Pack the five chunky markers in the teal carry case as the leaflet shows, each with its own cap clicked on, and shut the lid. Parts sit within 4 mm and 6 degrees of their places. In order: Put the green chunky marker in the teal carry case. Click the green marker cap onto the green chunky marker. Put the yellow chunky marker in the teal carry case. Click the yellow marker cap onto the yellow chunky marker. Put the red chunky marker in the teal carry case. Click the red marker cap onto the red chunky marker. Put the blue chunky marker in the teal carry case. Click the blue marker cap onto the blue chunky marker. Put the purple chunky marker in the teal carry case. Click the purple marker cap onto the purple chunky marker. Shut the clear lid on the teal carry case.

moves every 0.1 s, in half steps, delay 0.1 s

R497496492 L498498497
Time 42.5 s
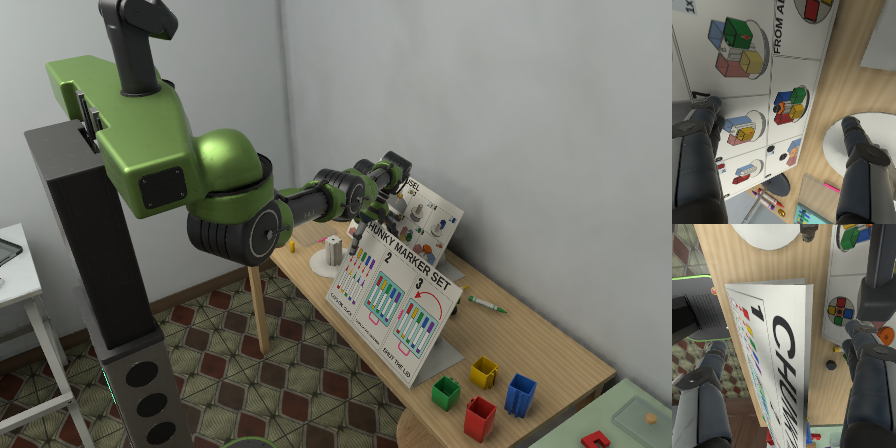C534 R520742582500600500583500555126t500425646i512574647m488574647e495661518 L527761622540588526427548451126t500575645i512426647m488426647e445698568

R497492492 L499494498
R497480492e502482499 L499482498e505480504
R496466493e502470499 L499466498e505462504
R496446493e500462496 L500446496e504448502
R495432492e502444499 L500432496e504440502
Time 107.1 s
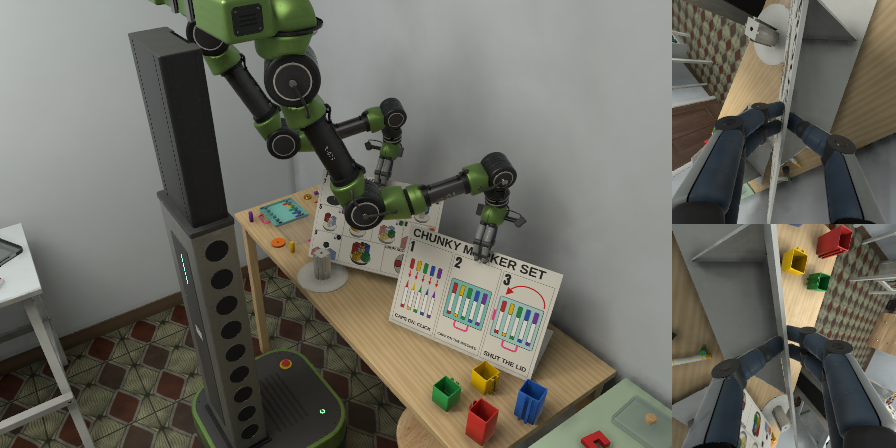C534 R589726542475587458450451429000t500493644i512507646m488507646e509685545 L529727639475586456533551580000t500507644i512493646m488492646e452683638

hold
hold
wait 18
R500486493e504488500 L494488509e502488503
R500470493e504472500 L494472509e502472503
R501450494e504454500 L494452509e502456503
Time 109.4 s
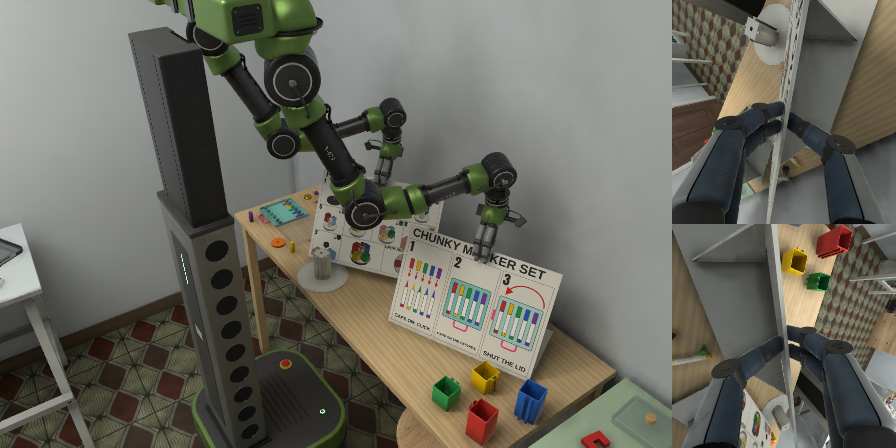C534 R589726542474587458450451429000t500493644i512507646m488507646e509685545 L529727639475586456533551580000t500507644i512493646m488492647e452683638

R501436494e506444498 L492438510e502446503
R501434494e506440498 L491436508e502442503
R500442493e504440500 L491444508e502442503
R500460493e504456500 L493464507e502456503
hold
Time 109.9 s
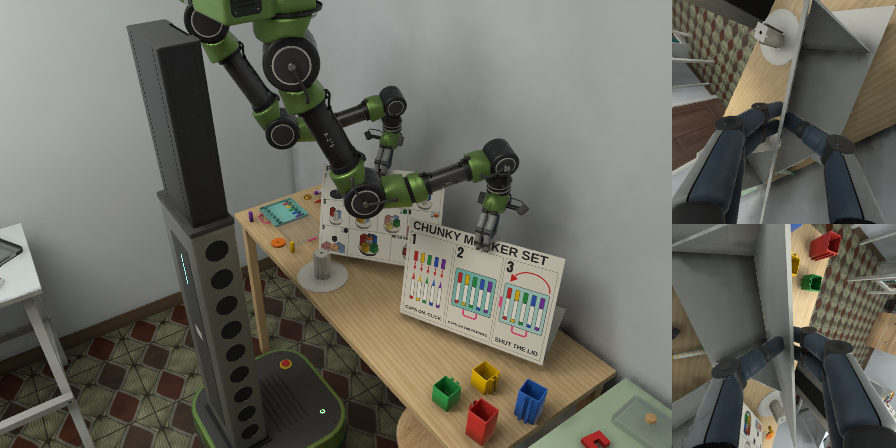C534 R589716542475587458450451429000t500494644i512507647m488507646e509675544 L529717640475586456534550580000t500506644i512493647m488492647e452674638

hold
R501494494 L494496509
hold
Lt500477485m500524487
hold
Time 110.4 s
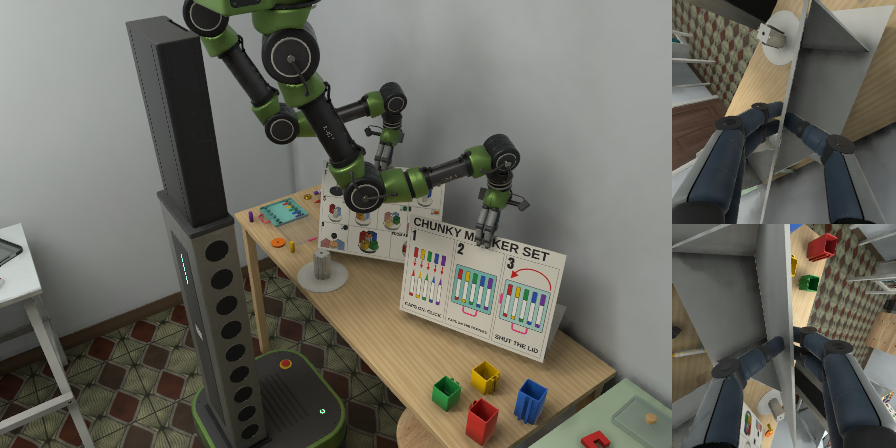C534 R589714542475587458450451429000t500494644i512507647m488507646e509672544 L529715639475586456534550580000t500506644i512493647m488492647e452671638

hold
R499496491502500499500 L494498509501500502500
R497498488503500498500 L495500510
R495500482505500497500 L494502513499500503500
R494502480507498496500 L494502513
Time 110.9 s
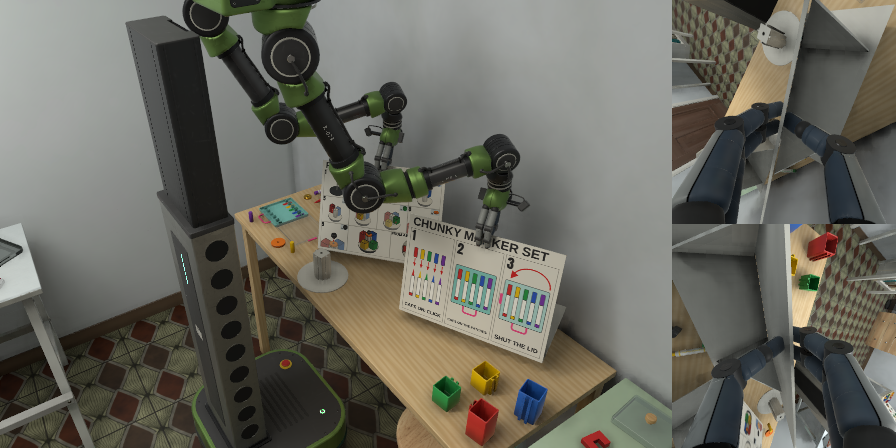C534 R589714542475587459449452429000t500494643i512507647m488507646e509673544 L529715640475586456534551579000t500506643i512493647m488491647e452671638

R494502480507498496500 L494502513499500503500
R494502480507500496500 L494502516499500503500
R496502479505500497500 L494502516498500504500
R497496502498500501500 L496498500500500500500
L494496499502500499500
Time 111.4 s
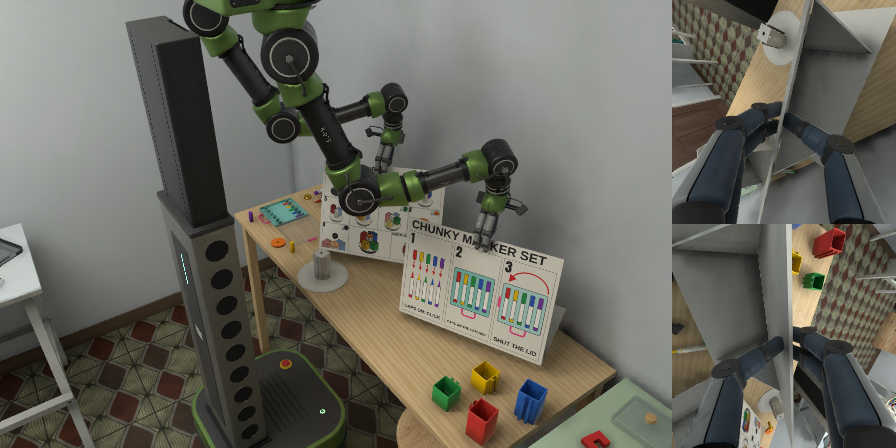C534 R588716540476590463449456426000t500493644i512507647m488506646e506674543 L530716640474585454533552579000t500505643i512493647m488491647e453670639

R503492508
hold
hold
hold
R497498488502500499500 L494498509498500501500
R494498480503500498500 L492498514498500504500
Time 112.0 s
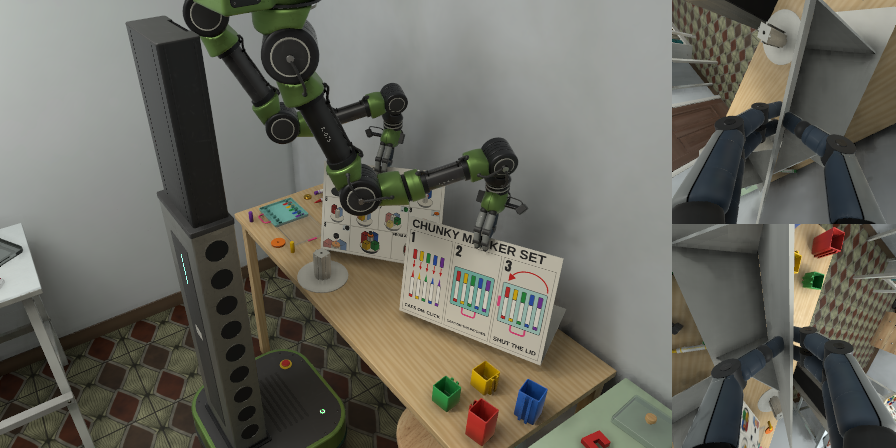C534 R588715541476589462449455427000t500493643i512507647m488506646e507673543 L530716639475585455534552579000t500505643i512493647m488491647e453670639

R494500475505498497500 L493498519
R493500474505498497500 L493496519496500505500
R492500472505498497500 L493496519496500505500
R492500472505500497500 L493498519496500505500
R492500472505500497500 L492498521496500505500
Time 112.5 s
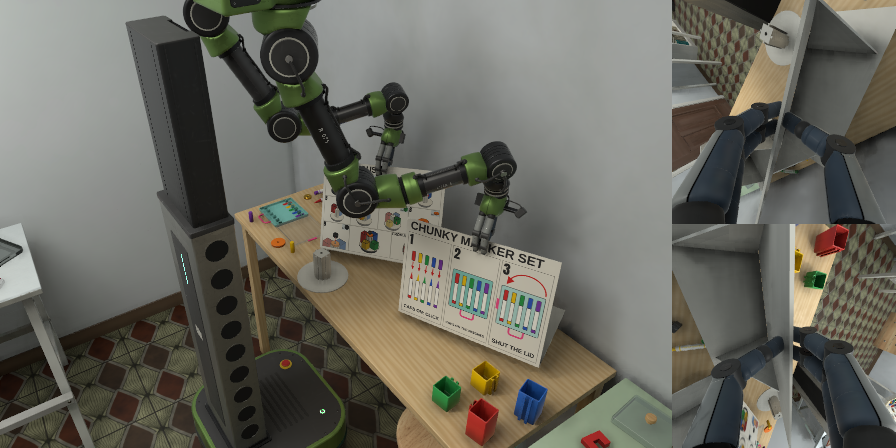C534 R586716539476591465449458425000t500493644i512507647m488506646e505674542 L530716640473584452533554577000t500505643i512493647m488491647e454670640

R492500469505498497500 L492498521497500507500
R492500469505498497500 L491498523497500507500
R492500469507498496500 L491496523
R494500468 L491496523498500504500
R494500468504500495500 L492498524496500505500
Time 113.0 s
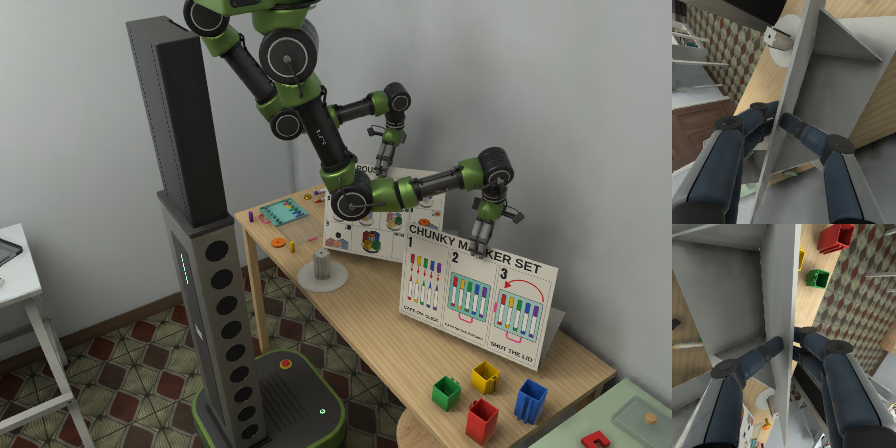C534 R584717535478593469449462423000t500493644i512507647m488505646e502675540 L530716642471581450532558575000t500502641i512491648m488488648e456668641

R492502469504500495500 L492498524496500505500
R492502469505500497500 L492498524496502505500
R496500474
hold
Lt500483490
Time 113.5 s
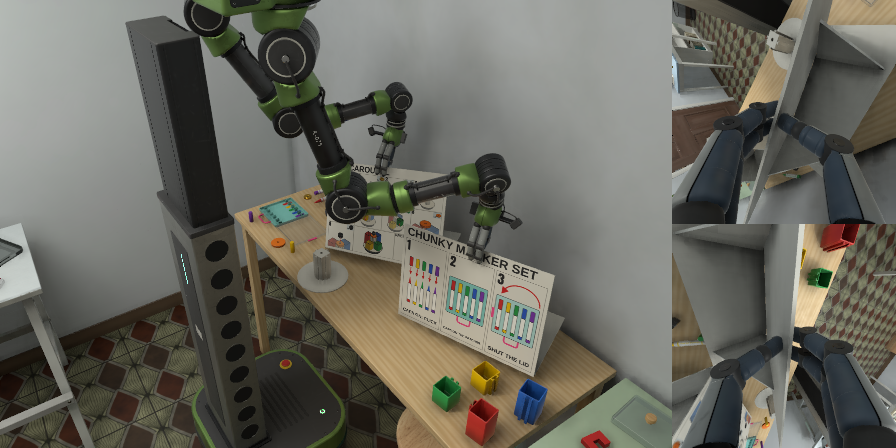C534 R582719532479594473449466421000t500492644i512507647m488504645e500676539 L530716643468579447531561573000t500500640i512490648m488487649e458667642

hold
hold
R512500497496502498500 L493504512505500497500
R520508509494504499500 L495512508507502493500
R529516519492504498500 L497524502511504488500
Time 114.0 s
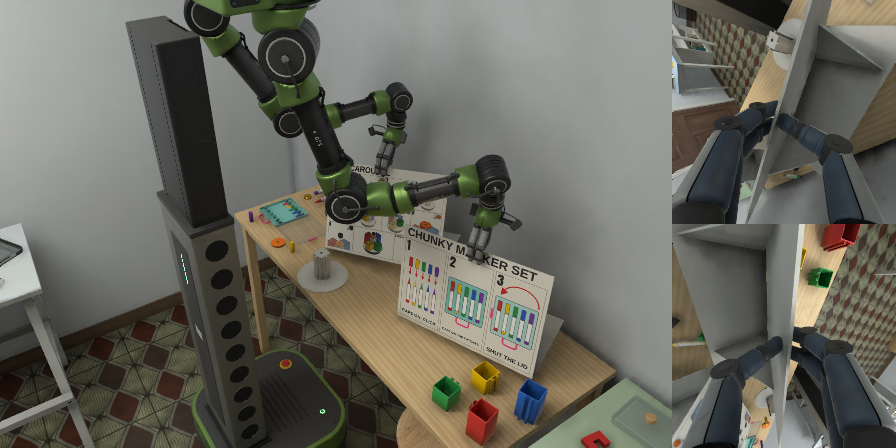C534 R582719532479594474449466421000t500492644i512507647m488504645e500676539 L530716643468579447531561573000t500500640i512490648m488486649e458667642

R532524527491506501500 L499532498512506485500
R531530530491506501500 L500540496511508484500
R529534531491506501500 L498544494511508484500
R525532529493506500500 L500540493510506486500
R518528524 L500534493509504487500t500481488i500526486m500527486
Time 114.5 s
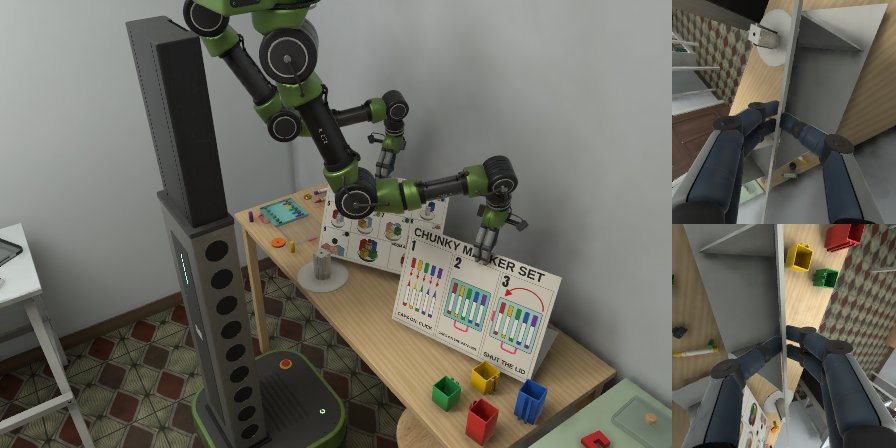C534 R588724537477592470446462425000t500492644i512507647m488505646e505674541 L531722642473584454538554575000t500502641i512489648m488488649e454670640

R512520519496504500500 L498524494
R504514514497502499500 L498516494505502492500m500525487
Rm500479488
Lt500478487i500525487m500523488
hold
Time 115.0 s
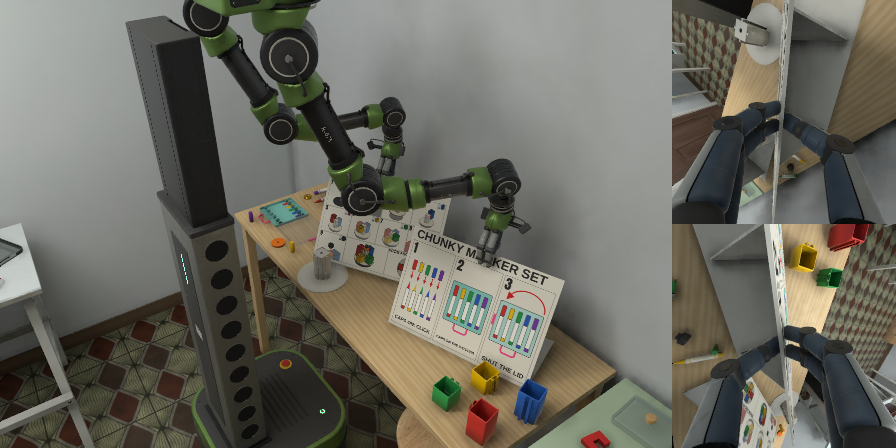C534 R591728540475591467445459428000t500492644i512506646m488506645e508673542 L531728642476588458543548576000t500504642i512490648m488490648e451671639

hold
R496498505
Lt500477485
Rt500520489i500484492m500484492 Lt500482489i500519491m500517492
R497496499t500507497i500494498m500494498 L496498500t500494497i500507498m500506498
R498496497t500499500i500501500m500501500 L495496503t500501500i500499500m500499500
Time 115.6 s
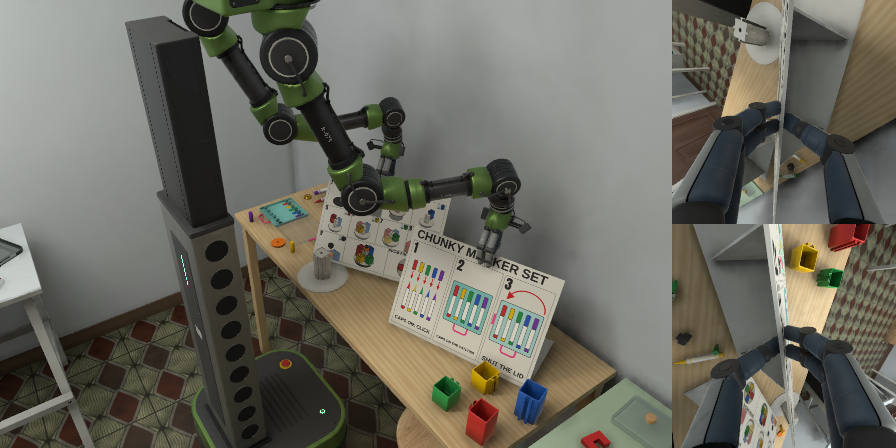C534 R591728540476591467444459428000t500492644i512507646m488506646e509673542 L531728641477588458543548576000t500504642i512490648m488490648e451671639

R497496495t500498500i500502500m500502500 Lt500502500i500498500m500498500
R496496498t500497500i500503500m500503500 Lt500502500i500497500m500497500
R484498508t500496500i500504500m500503500 L501500497t500503500i500496500m500496500
R465498520t500487500i500514499m500513500 L507502493t500515502i500489499m500489499
R436500541t500479501i500521499m500520500 L518504484t500524502i500482499m500482499
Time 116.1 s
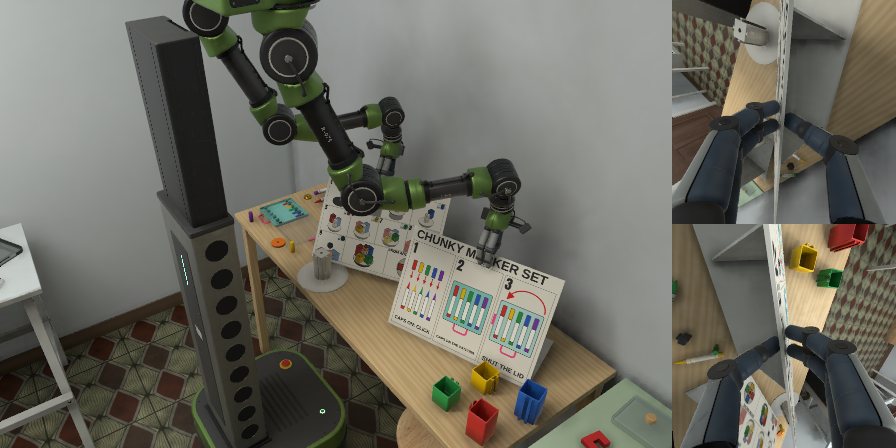C534 R591728540476591468444460427004t500489644i512510647m488510646e508673542 L531727642477588458543548577004t500508643i512486648m488487648e450671639

R409500558t500483501 L525506477
R389500571i500511500m500511500 L531508471m500490499
R379500577 L536508467i500496499
R377502578 L538508466i500499499
R379502577 L541508467
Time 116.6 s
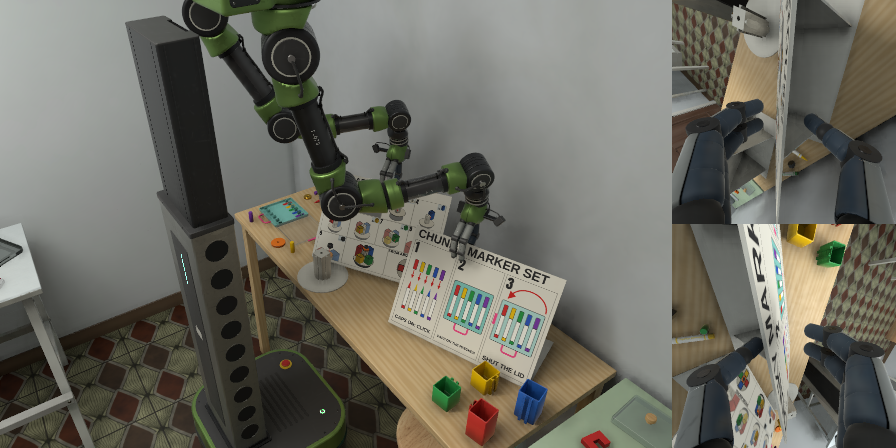C534 R575728550476592467444460427044t500469645i512531646m488530646e493678544 L536729637477588458543548576045t500531645i512469647m488469647e455669638

R387502572 L537508469
R400502563 L532508472
R430500542 L520506483
R458500524
hold
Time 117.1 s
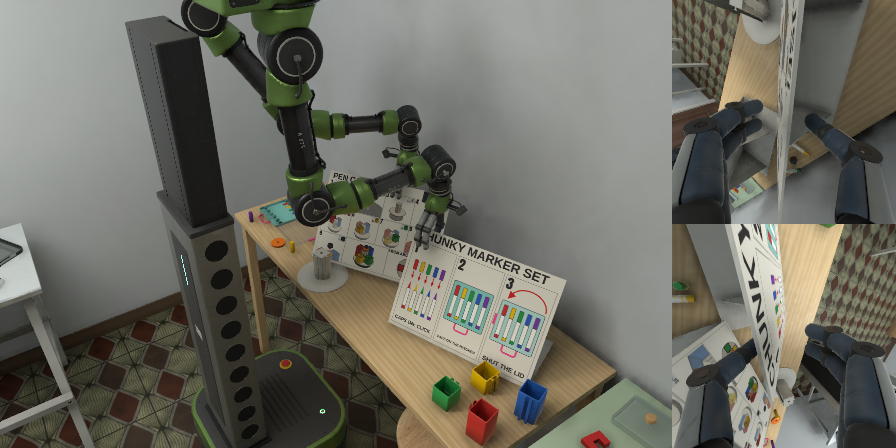C534 R555729564476591467444460427045t500469645i512531646m488530646e477680542 L543731631477588458543548576046t500532645i512469646m488469647e463665636

L499498498
hold
hold
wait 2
R504498517t500505500i500496500m500496500 L498498504t500496500i500505500m500505500
R509498532 L497498507
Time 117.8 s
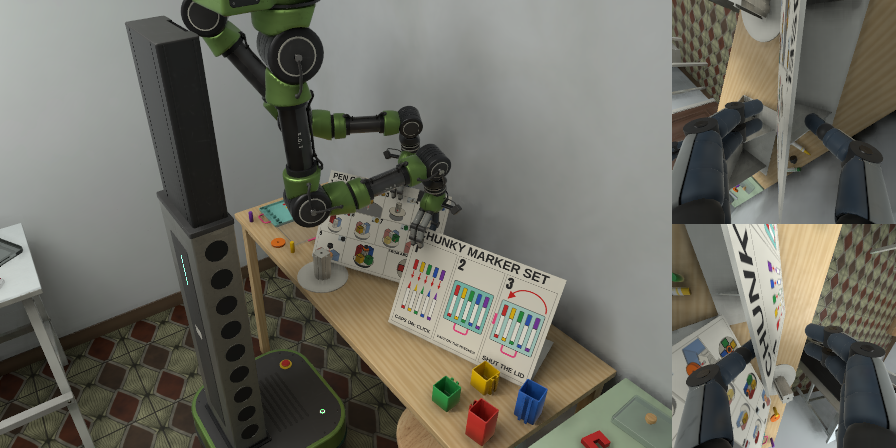C534 R553729565476591468444460427045t500469645i512531646m488530646e475680542 L544731631477588458543548577046t500532645i512469646m488469647e463664636

R509498532i500496500m500496500 Lt500496500m500505500
Rt500504500i500496500m500496500 Lt500496500i500505500m500505500
Rt500504500i500496500m500496500 Lt500496500m500505500
Rt500504500i500496500m500496500 Lt500496500i500505500m500505500
Rt500504500i500496500m500496500 Lt500496500i500504500m500505500
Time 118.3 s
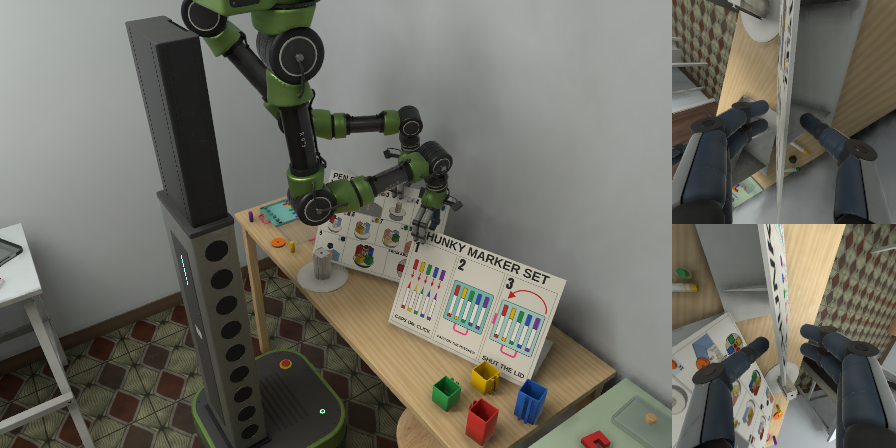C534 R555729569476591467444459427032t500475645i512525646m488525646e478680543 L544731632477588458543548577033t500526645i512476646m488476647e463664636

Rt500504500i500496500m500496500 Lt500496500i500504500m500505500
R494498494t500504500i500496500m500496500 L497498502498496501500t500496500i500504500m500505500
R490496488t500504500i500496500m500496500 L497496507497494502500t500496500i500504500m500505500
R484492479503498498500t500504500i500496500m500496500 L498494511t500496500i500504500m500505500
R478488473505498497500t500504500i500496500m500496500 L498490511t500496500i500504500m500505500
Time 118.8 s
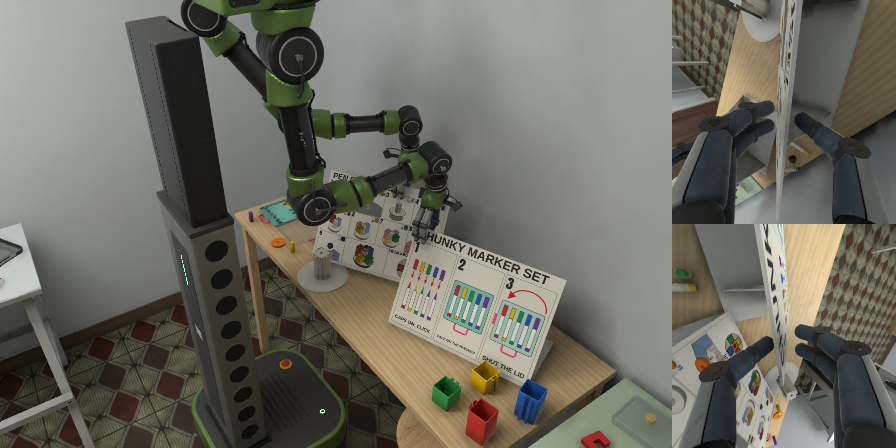C534 R554729569476591468444460427021t500481645i512520646m488519646e477680543 L544731632477588457542548577020t500520645i512482646m488483647e463664636

R475486468507500493500t500502500i500496500m500496500 L498488511499498498500t500496501i500504500m500505500
R473484465507500493500t500499500i500496500m500496500 L496486512i500504500m500501499
R473486461509500492500i500496500m500496500 L497486514500500496500t500496500i500500499m500501499
R474486462509500492500i500496500m500496500 L496486517t500495500i500500499m500502499
R475488464509500492500t500504499i500496501m500496501 L499486517500500496500t500495500i500501499
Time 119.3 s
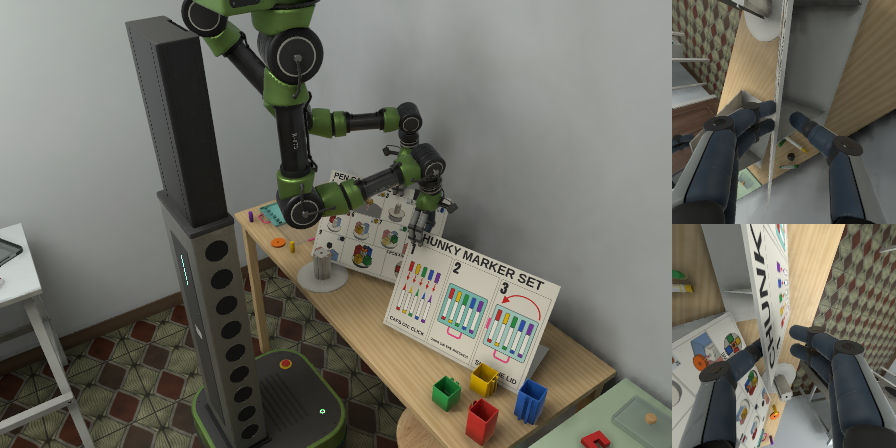C534 R550727563479594472444465425019t500477647i512514646m488513646e470680540 L544729634478587456541549577014t500514646i512483647m488483648e463665637

R476488466507500493500t500505498i500496500m500496500 L498486515t500495500i500501500m500504499
R478490469507498496500t500505498i500495500m500495500 L498488515t500495500
R481492474507498496500i500494500m500495500 L499490513501500497500t500497499i500504499m500508498
R485494481t500504498i500495500m500496500 Lt500490495i500511496m500515495
Rt500511496i500496498m500496498 L497496507t500482488i500519492m500523490
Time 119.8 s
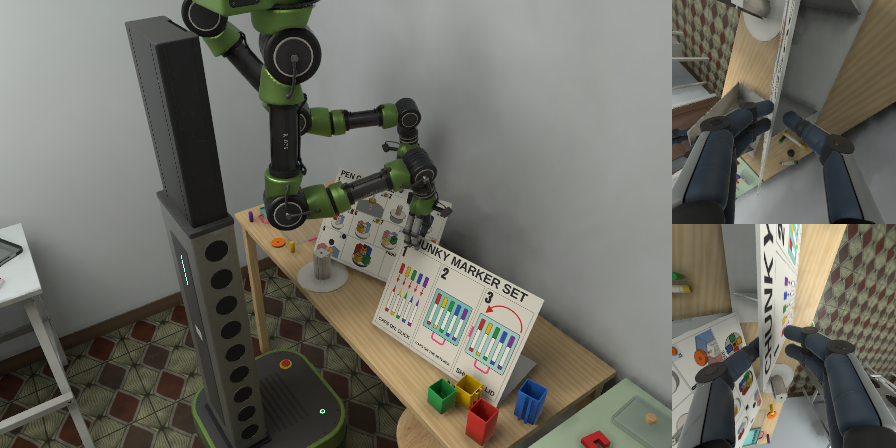C534 R546725557483596477443472423016t500474647i512507647m488507647e462680539 L544726636480587456542549577010t500507645i512481647m488479649e462665638

Rt500522492i500491494m500490494 Lt500478485i500523490m500528487
Rt500532486i500484490m500484490
Rt500529486i500485491m500485491 Lm500525488
Ri500484491m500490495
Rt500524488m500492496 E498500
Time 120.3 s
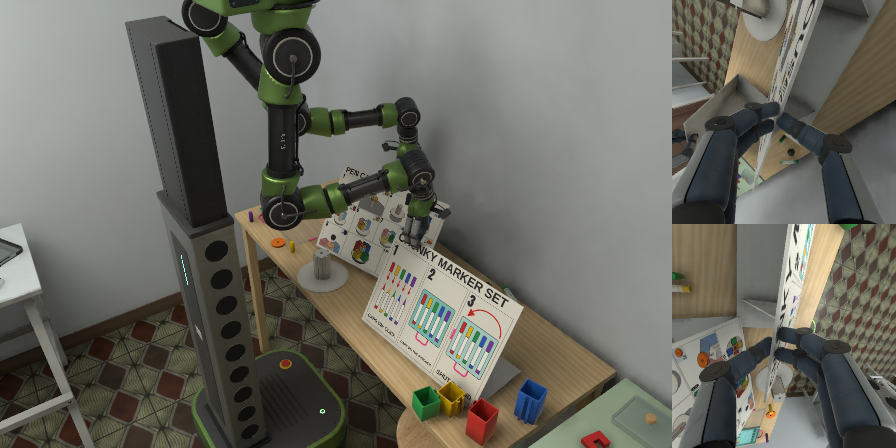C534 R546725556484596478443473423000t500484643i512501643m488496641e460680539 L544726636480587456542549576000t500500641i512488645m488483647e462665638

E483502
Ri500484491 E455505
E420509
E388513
E367515
